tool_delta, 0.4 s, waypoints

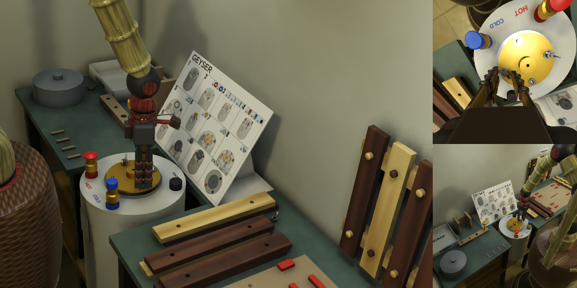R -130 910 1252, 0 100 -1, -17 1 99, 31. Base. Camera 986, 4 54 84, 100 -7 0

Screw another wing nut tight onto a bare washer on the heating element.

R500500502499501607488 B499501500
